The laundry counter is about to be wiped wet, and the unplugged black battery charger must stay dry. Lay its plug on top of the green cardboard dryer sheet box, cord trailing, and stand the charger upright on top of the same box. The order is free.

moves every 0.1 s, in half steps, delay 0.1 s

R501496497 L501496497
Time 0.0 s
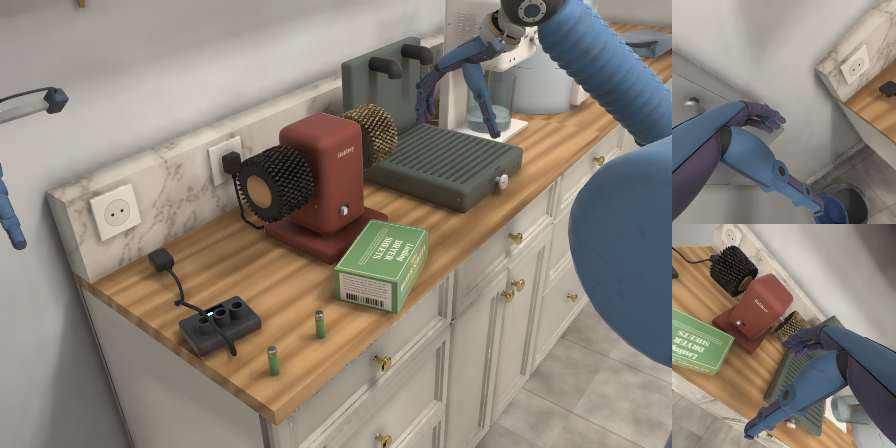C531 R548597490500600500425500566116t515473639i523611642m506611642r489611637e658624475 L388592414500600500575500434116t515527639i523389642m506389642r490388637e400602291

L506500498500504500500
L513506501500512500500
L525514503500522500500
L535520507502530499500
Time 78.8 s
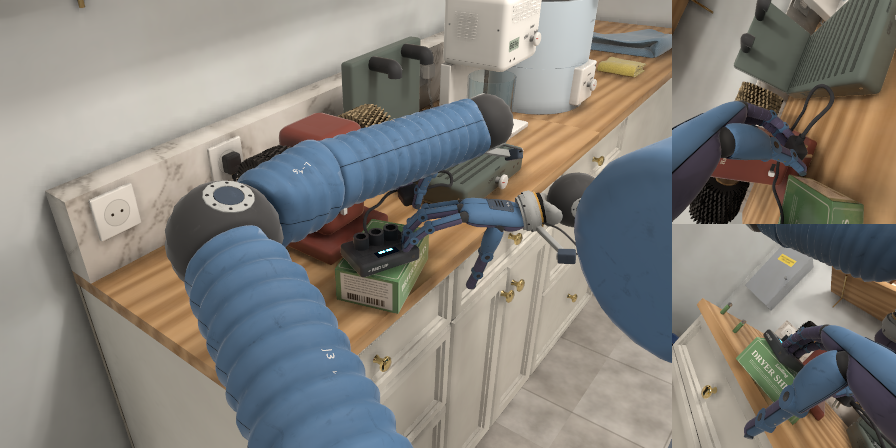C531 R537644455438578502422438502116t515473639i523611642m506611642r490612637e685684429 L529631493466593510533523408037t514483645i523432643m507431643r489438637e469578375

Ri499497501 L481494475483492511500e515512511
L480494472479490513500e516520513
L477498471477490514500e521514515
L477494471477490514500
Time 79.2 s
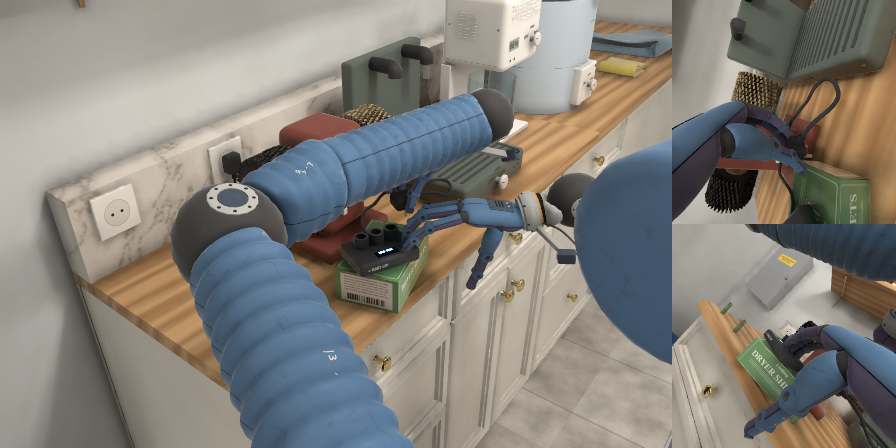C531 R537644455438578502422438502116t515473639i523611642m506611642r490612637e685684429 L524631487457590494538512408037t514483645i523432643m507431643r489438637e470579376

Ri500497501 L479496470479490513500
L478496472479492513500
L478498472477492514500
L480498473481490512500
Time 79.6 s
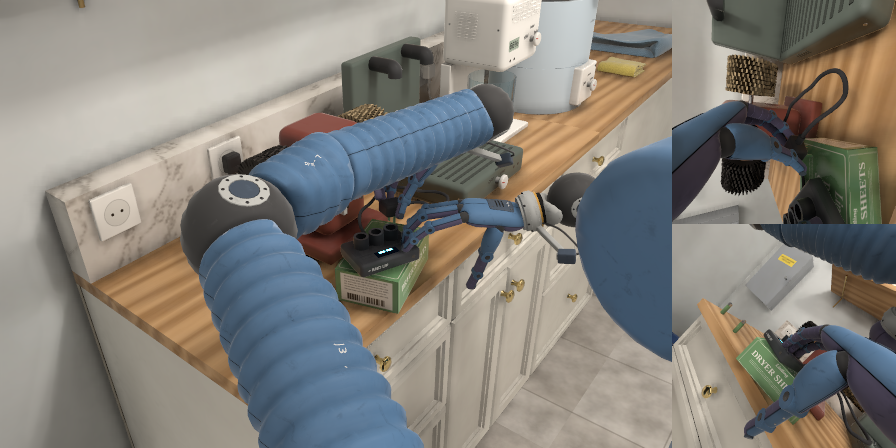C531 R537644455438578502422438502116t515473639i523611642m506611642r490612637e685684429 L519631482450584480542503409037t514483645i523432643m507431643r489439637e473577377

L486498482486492508500
L493502488490496506500
Ri500496502m500497501 L496508491
L497508493
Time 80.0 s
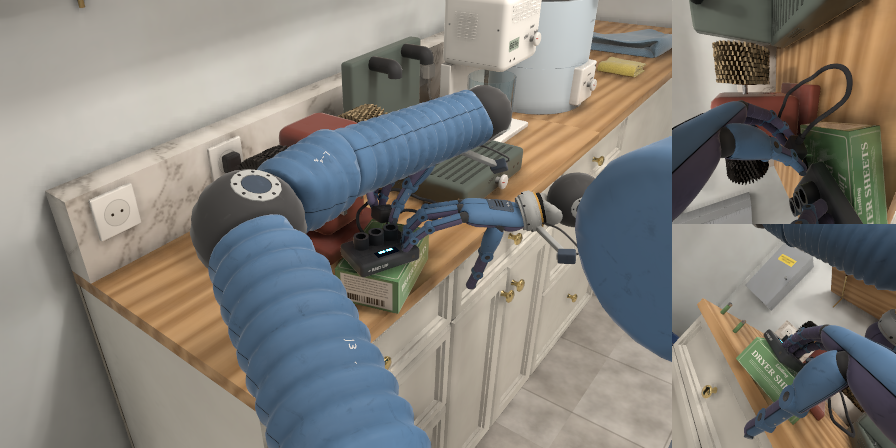C531 R537644455438578502422438502116t515473639i523611642m506611642r490612637e685684429 L517632479447580471546498411037t514483645i523432643m507431643r489439637e475577378

hold
hold
Rm501497501 L501498497
Ri500496500
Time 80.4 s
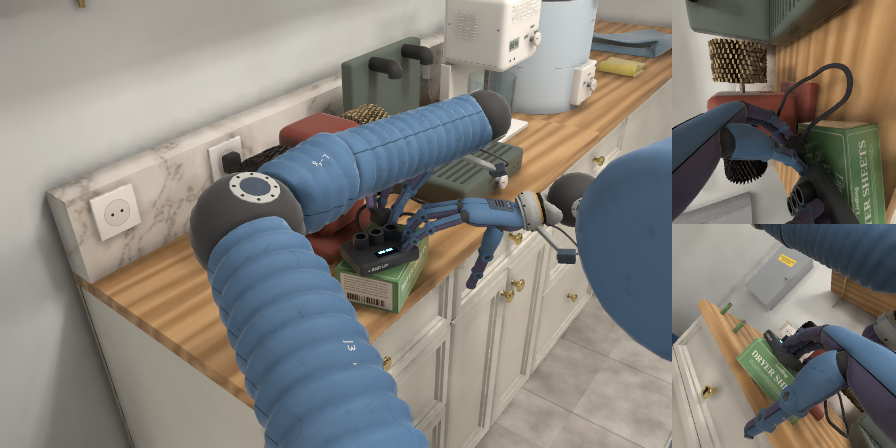C531 R537644455438578502422438502116t515473639i523611643m506611642r490612637e685684429 L517633478447580471546498411037t514483645i523432643m507431643r489439637e474577378

hold
hold
hold
hold
hold
Ri500497501m500498500
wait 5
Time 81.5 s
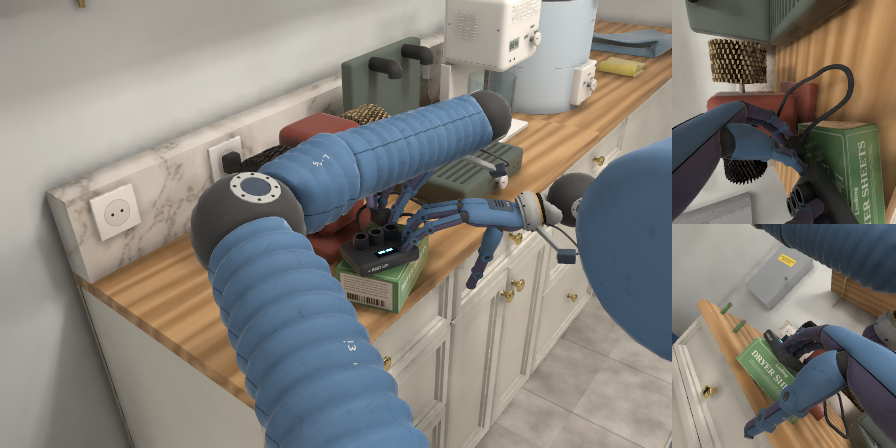C531 R537644455438578502422438502116t515473639i523611642m506611642r490612637e685684429 L517633478447580471546498411037t514484645i523432643m506431643r489439637e474577378

hold
Rm499497500
hold
Lt501482500m499509497r500501500
Lt501486500i499511496m499507497r500499500
Lt501497500i499503498m500501498r500493500
Rm500498501 Lt501506499i499495499m500496499r500488500
Lt501508499i499493499m500495499r500487500
Lt501508499i500493500m500495500
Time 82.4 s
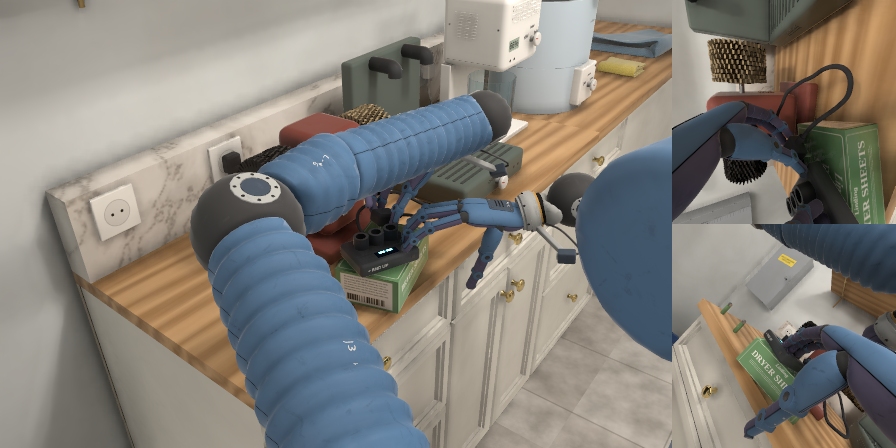C531 R537644455438578502422438502116t515473639i523611642m506611642r490612637e685684429 L517633478447580471546498411046t515489644i523428642m506427642r489428637e474577378

Lt500506499i500496500
Rm501497501 Lt500502500i500499500m500499500
Ri501496501
L503486497t500499500
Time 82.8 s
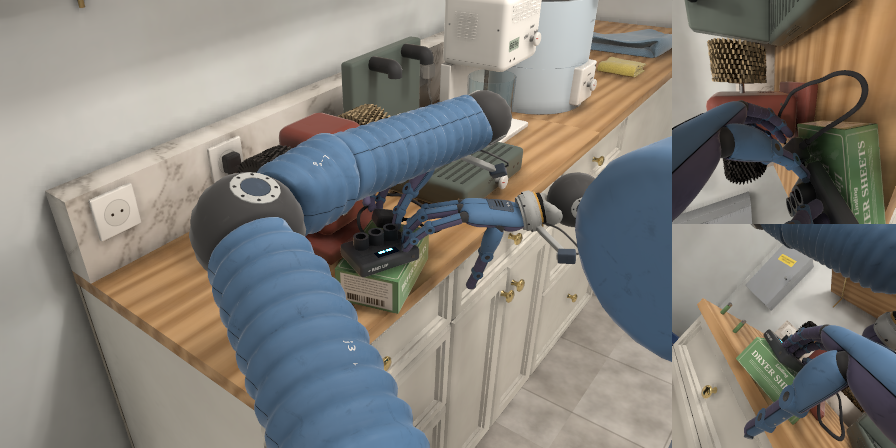C531 R537644455438578502422438502116t515473639i523611642m506611642r490612637e685684429 L517633478447580471546498411053t515493644i523425642m506425642r489424637e474577378

L507474495t500499500e517486504
Rm500497500 L510464494i501500500
L511460495
Ri500497501 L513460495
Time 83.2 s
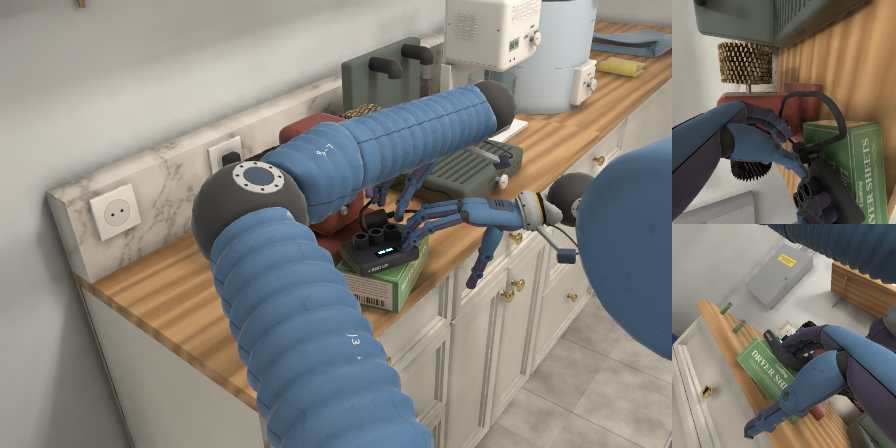C531 R537644455438578502422438503116t515473639i524611642m506611642r490612637e685684429 L519626478447580471546498411052t515492644i523425642m506425642r489424637e476573377

L513458495
Ri499497501 L510460494
L507468495
L505480496i499500500
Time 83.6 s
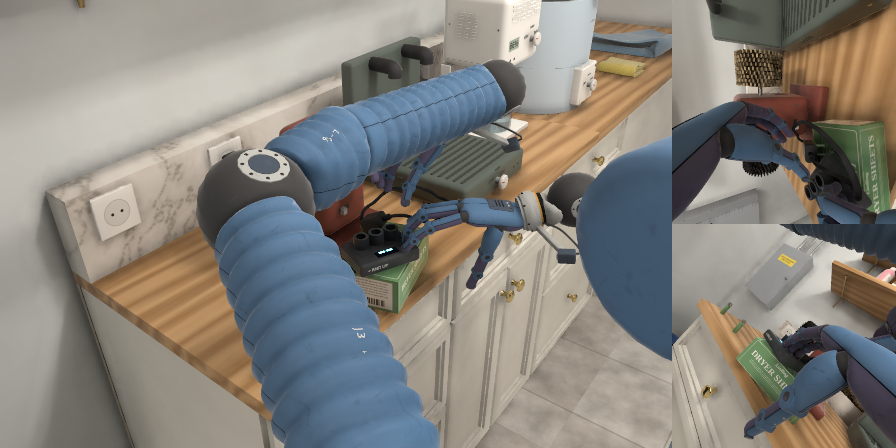C531 R537644455438578502422438502116t515473639i523611642m506611642r490612637e685684429 L521619477447580471546498411052t515492644i524425642m506425642r489424637e477570377

hold
Rm500497501 L500494496
hold
hold
Ri500496500
hold
Rm499497500
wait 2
Ri500497501
hold
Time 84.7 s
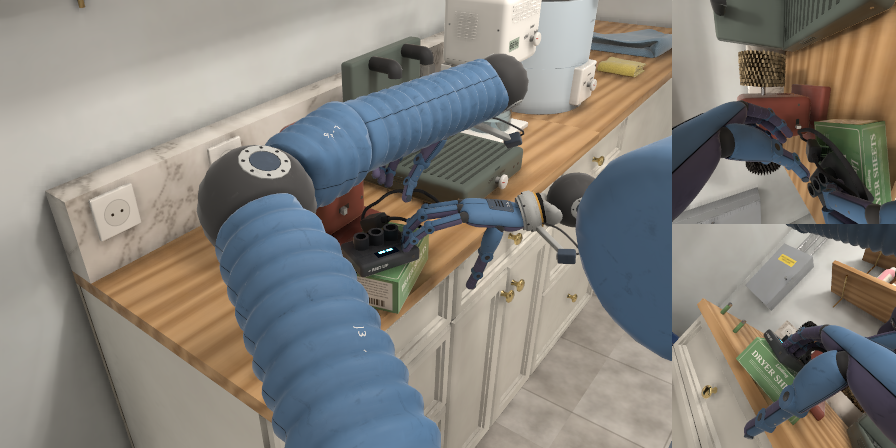C531 R537644455438578502422438502116t515473639i523611643m506611642r490612637e685684429 L521619477447580471546498411052t515492644i523425642m506425642r489424637e477570377

Rm500498501
Ri500497502
hold
hold
Ri500496501
Rm501497501
hold
hold
Ri500496500
hold
Rm500497500
hold
hold
Ri500497501
hold
hold
hold
hold
hold
Rm499497501
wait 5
Rm500497500
Ri500497502
hold
hold
hold
hold
Ri500496500
hold
hold
Rm501497501
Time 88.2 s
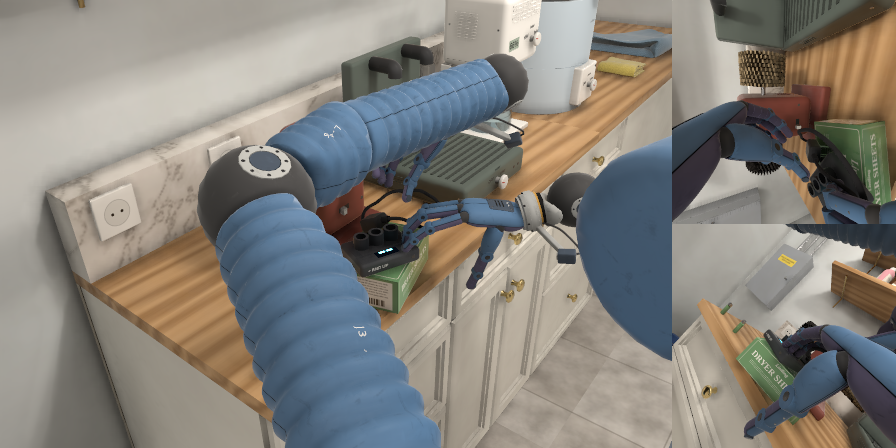C531 R537644455438578502422438502116t515473639i523611642m506611642r490612637e685684429 L521619477447580471546498411052t515492644i523425642m506425642r489424637e477570377

hold
hold
hold
Ri499496501
Rm500497501
hold
hold
hold
hold
hold
Rm500497500
hold
hold
Ri500496501
hold
Rm499498501
hold
hold
Ri500497501
hold
Rm500497500
hold
Ri500496501
hold
Rm501497501
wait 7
Rm500497501
hold
hold
hold
Rm499497500
hold
hold
hold
Ri500496500
L498492494t500503500i500497500m500498500r500497500
L492476486t500506499i500494500m500494500r500494500
R498496496m500497501 L483458475t500509498i500491500m500491500r500491500e491476489
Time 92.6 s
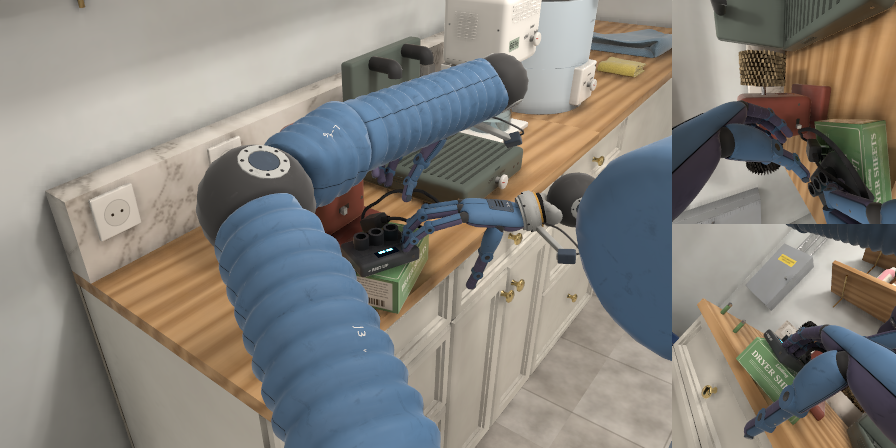C531 R537644455438578501422438502116t515473639i523611641m506611642r490612637e685684429 L521617476447580471546498411057t515495644i523422642m506422642r489422637e476569376

R497486493 L472440464t500511498i500490500m500489500r500490500e486442471
R498474490i500497502 L463432452500498500500t500512498i500489500m500489500r500489500e477432460
R498466490502500499500i500500501m501499500 L454436441501496497500t500512501i500489500m500489500r500489500e460448456
R498460490i500503500m500502499 L446448431503492497500t500509500i500489500m500489500r500489500e450458452
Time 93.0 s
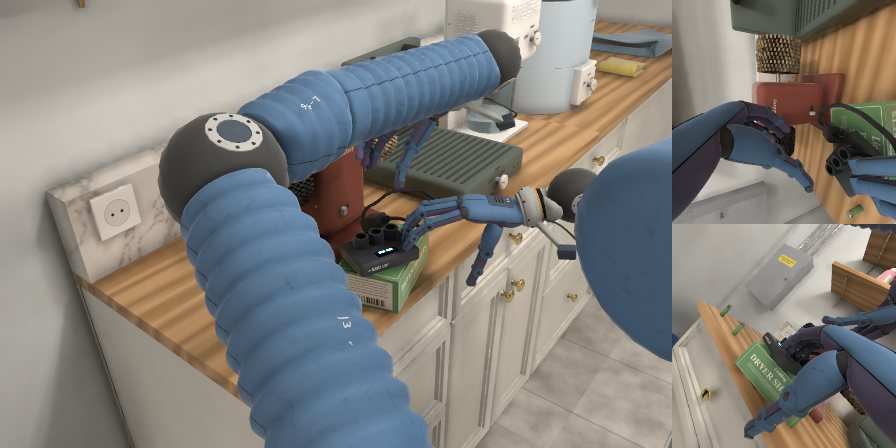C531 R537639454438579502421438502116t515473639i523608643m506608643r490612637e685681432 L512604466449581471547499412087t515509643i523407642m506407642r489406637e469556367

R499454492m500503499 L432464424505488496500t500512499i500489500m500489500r500489500e444450439
R502444490 L425474418507486495500t500512497i500489500m500489500r500489500e435458432
R504434490 L424478415508486494500t500512497i500489500m500489500r500489500e427478433
R505430491 L423482413507486495500t500509497i500491500m500491500r500491500e430482429
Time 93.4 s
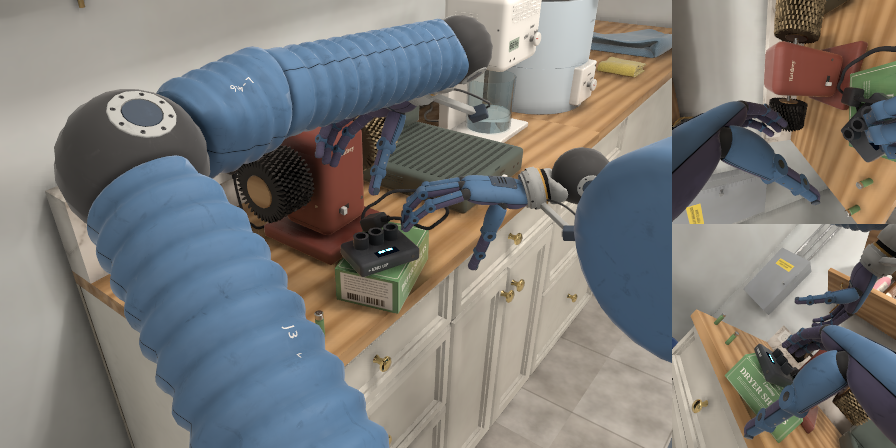C531 R537630453438579502421438502116t515473639i523610642m506611642r490612637e684674439 L498599451453584471554501416112t515521641i523395642m506394642r489394638e454547352

R513430501 L422484415507486495500t500506498e450450417
R527436513500502500500 L422482415507486495500e467428405
R545442531500506500500 L424480415507484495500e460448408
R558452547500510500500 L422488415506486493500e443486415
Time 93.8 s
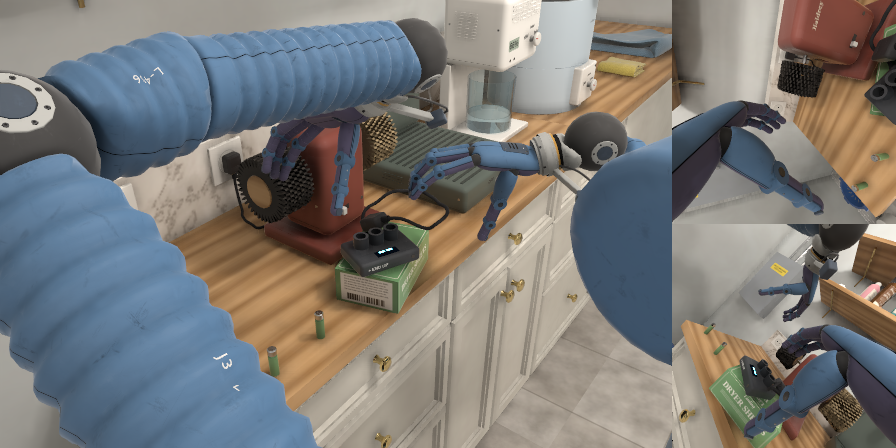C531 R543617456438579503421438504116t515473639i523610642m506611642r490612637e684668443 L482597433459587471562504422116t515527639i523389642m506389642r489389638e443535331

R563458558500512500500 L417496420508486494500e436506418
R564460560500512500500 L413502421508486494500e435514416
R565460558500510500500 L412508422509486496500e437520416
R561464553500510500500 L412512424511486495500e441524414
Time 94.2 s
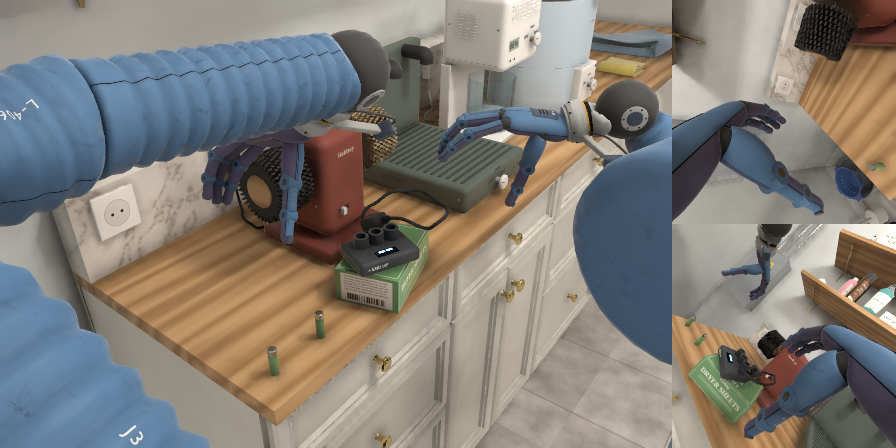C531 R558608471438578508422438511116t515473639i523610642m506611642r490612637e685671441 L462598415466590474571507430116t515527639i523389642m506389642r489389638e429537311

R546474539 L414518427511486495500e443530415
R530482525501506497500 L413522430511488495500e447532414
R513490510 L411524431512488497500e451536412
R503494501 L410522429512488497500e456538408
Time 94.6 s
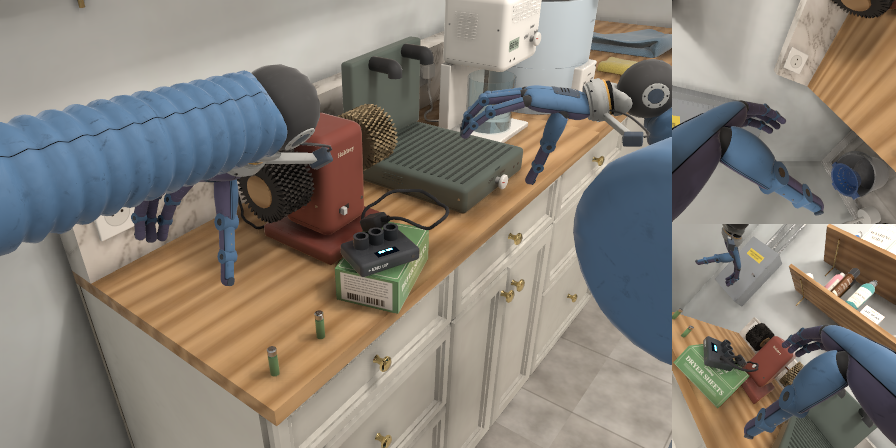C531 R563605476439579510422438513116t515473639i523610642m506611642r490612637e685671440 L446603402470593479576510436116t515527639i523389642m506389642r489389638e417543291

L410524429511488495500e460542408
L411524431511488495500e464542409
L416522433512488497500e470542413
L428518441510488498500e478536425
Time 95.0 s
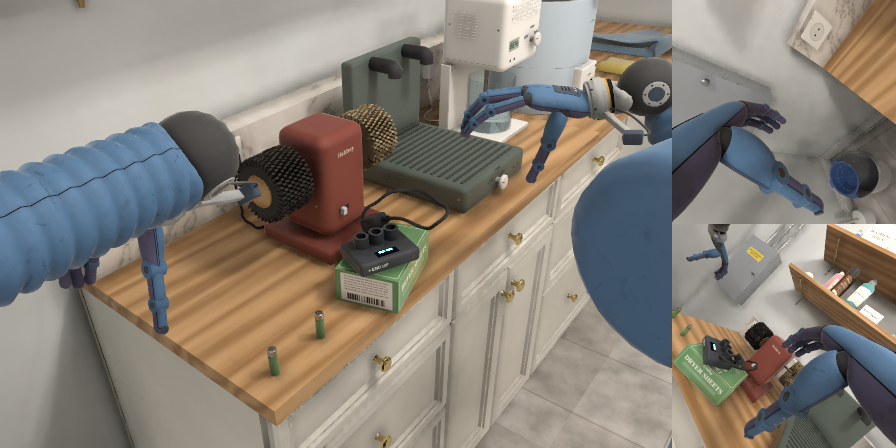C531 R563605476440579510422439513116t515473639i523610642m506611642r490612637e685671440 L425609387475596485583513445116t515527639i523389642m506389642r489389638e409552270

L447514455506492498500
L499498498500500500500
hold
R500494496 L498498496
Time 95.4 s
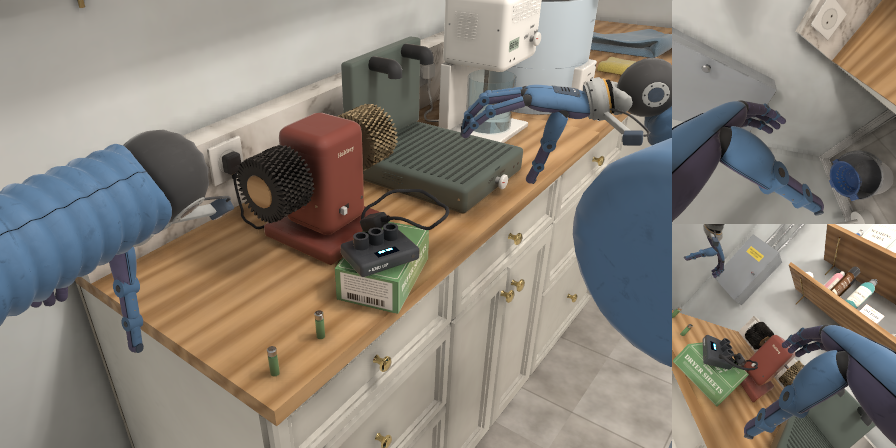C531 R563605476440579510422439513116t515473639i523610642m506611642r490612637e685671440 L424609387475596486583513446116t515527639i523389642m506389642r489389638e408554266

hold
hold
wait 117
L511494506
L524490516
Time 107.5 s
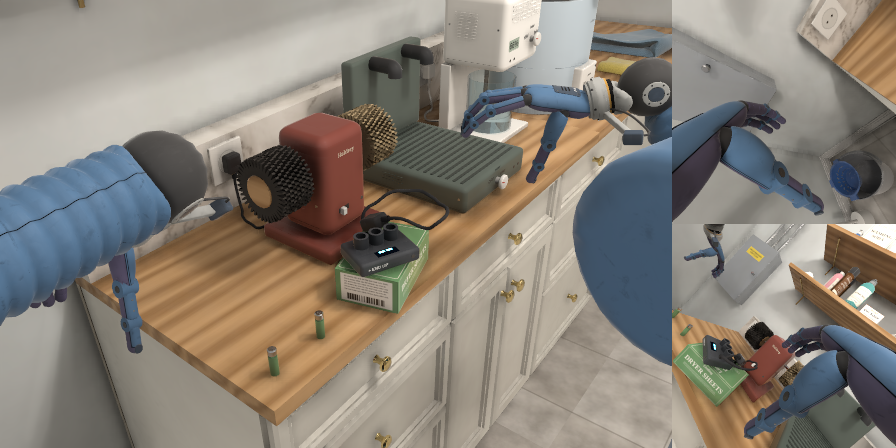C531 R563605475440579510422439513116t515473639i523610642m506611642r490612637e685670440 L425609387476596486583513446116t515527639i523389642m506389642r489389638e408553267

L537486526
L541486531e513482553
L543486532e516480554
L540486529e514484550
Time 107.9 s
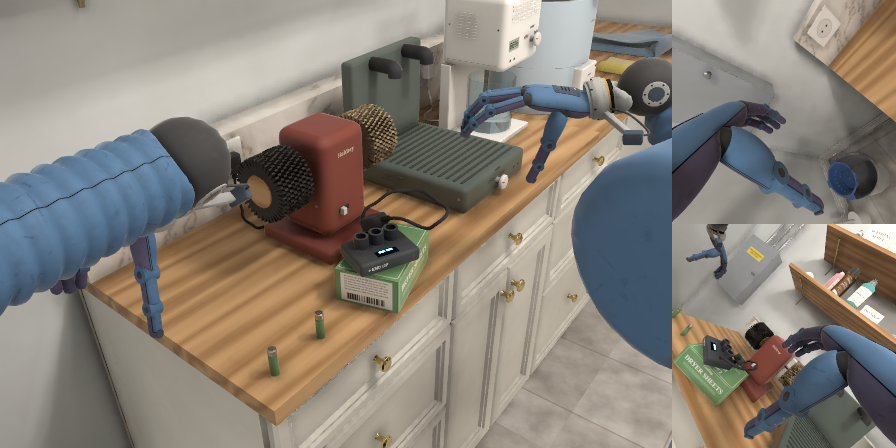C531 R563605476440579510422439513116t515473639i523610642m506611642r490612637e685671440 L433607394475596485583513446116t515527639i523389642m506389642r489389638e411550276

L533488521e513488542
L523490514
L511494506
hold
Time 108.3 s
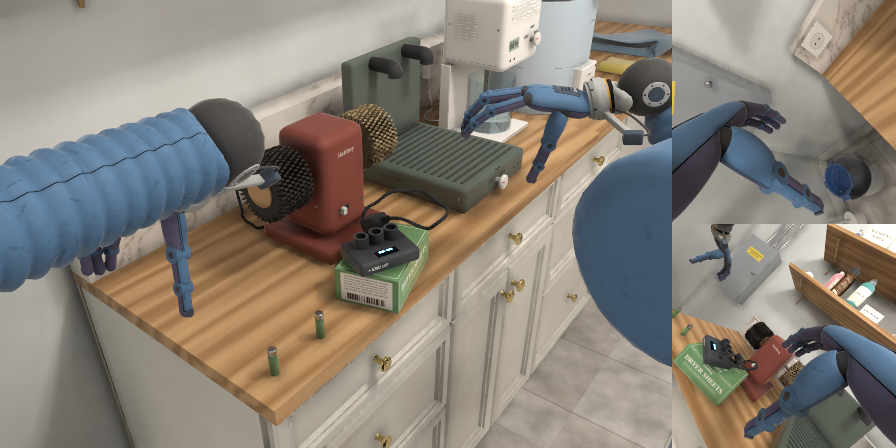C531 R563605476440579510422439513116t515473639i523610642m506611642r490612637e685671440 L438606398475596485583513446116t515527639i523389642m506389642r489389638e413548282

hold
hold
hold
L501496497
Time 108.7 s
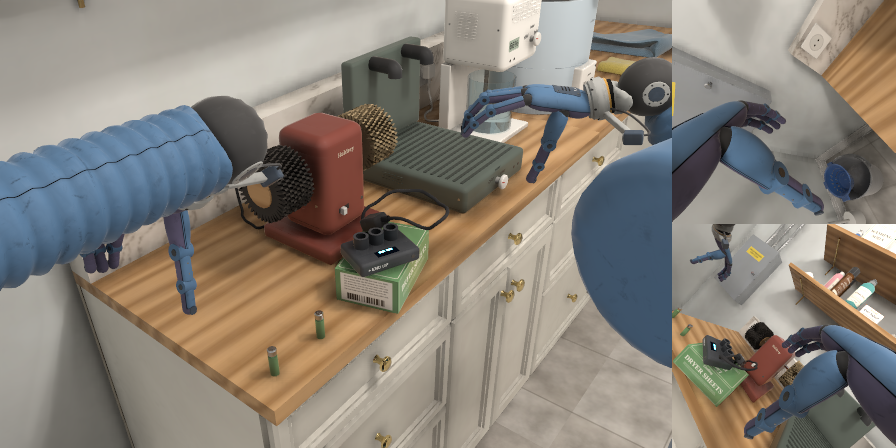C531 R563605476440579510422439513116t515473639i523610642m506611642r490612637e685671440 L438606398475596486583513446116t515527639i523389642m506389642r489389638e413548282

hold
hold
hold
hold
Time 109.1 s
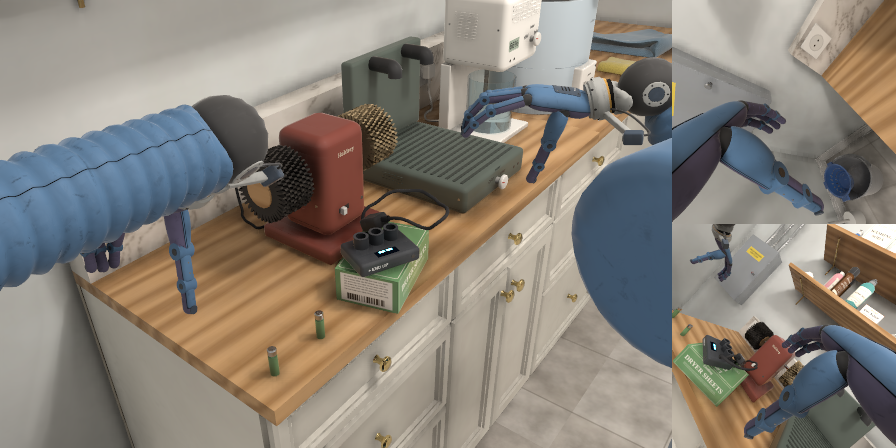C531 R563605476440579510422439513116t515473639i523610642m506611642r490612637e685671440 L438606398475596486583513446116t515527639i523389642m506389642r489389638e413548282

hold
L501498497
hold
hold
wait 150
done
